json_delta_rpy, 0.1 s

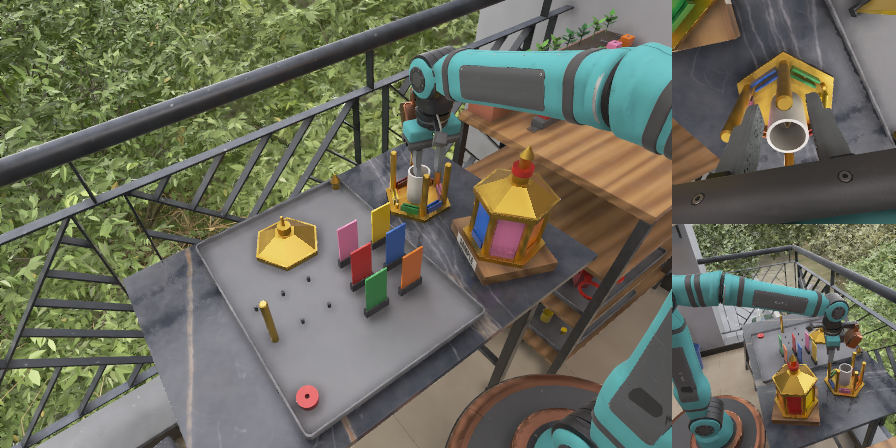R 636 23 878, 0 0 -100, 18 98 0, 38. Camera 5 480 1479, 67 -24 -71, -40 -91 -8

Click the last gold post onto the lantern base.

{"arm": {"position": {"x": -4.0, "y": 10.9, "z": 7.9}, "rotation": {"roll": 0.0, "pitch": -0.1, "yaw": -2.1}}}
